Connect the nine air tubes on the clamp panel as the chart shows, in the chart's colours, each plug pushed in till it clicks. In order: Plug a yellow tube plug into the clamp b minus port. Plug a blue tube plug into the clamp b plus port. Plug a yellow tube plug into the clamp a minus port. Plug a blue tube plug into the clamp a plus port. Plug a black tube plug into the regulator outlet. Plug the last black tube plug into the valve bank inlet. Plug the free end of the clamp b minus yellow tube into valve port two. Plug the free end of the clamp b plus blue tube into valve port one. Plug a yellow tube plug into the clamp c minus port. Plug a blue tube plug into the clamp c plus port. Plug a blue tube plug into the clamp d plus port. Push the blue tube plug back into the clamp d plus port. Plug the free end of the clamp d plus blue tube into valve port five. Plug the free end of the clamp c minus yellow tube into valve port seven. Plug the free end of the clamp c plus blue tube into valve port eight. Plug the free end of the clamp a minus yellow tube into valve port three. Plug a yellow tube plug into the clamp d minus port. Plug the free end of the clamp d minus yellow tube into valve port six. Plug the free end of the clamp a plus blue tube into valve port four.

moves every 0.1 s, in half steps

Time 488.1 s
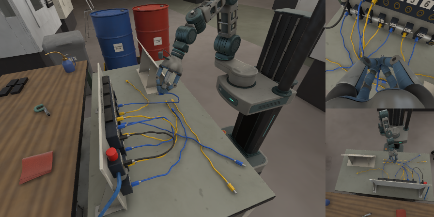C540 R492605409454580461498543590004t500494657i510500658m500517656r488500659e574522477

R397472476502532498500
R395480474502530500500
R393486473502530500500
R393490473502528500500
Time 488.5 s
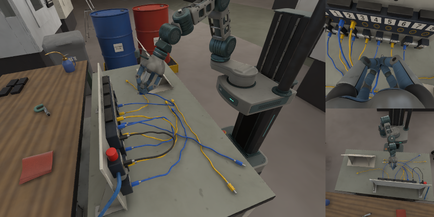C540 R469601404448581472518542589004t500494657i510500658m500517656r488500659e560526466

R396492472502526500500
R403496474502524500500e433538441
R430508481502516502500
R461518490500508502500
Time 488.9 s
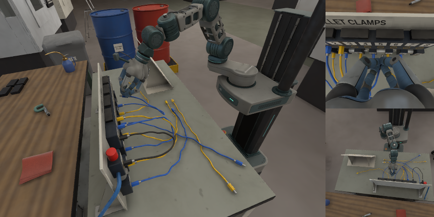C540 R452601399445581481531541586004t500494657i510500658m500517656r488500659e545533454

R482516496500504502500
R492508498
R496504497
hold
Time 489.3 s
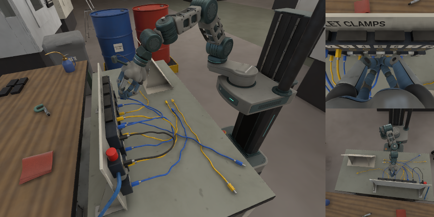C540 R450603399445581481532541585004t500494657i510500658m500517656r488500659e543535452

R498502500
hold
hold
hold
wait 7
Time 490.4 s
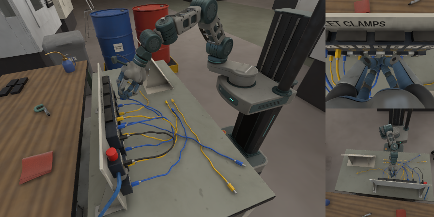C540 R450603399444581481532541585004t500494657i510500658m500517656r488500659e543535452

hold
R498500500500496502500
R496500499499492504500
R496500499499488504500
R496500499497488504500
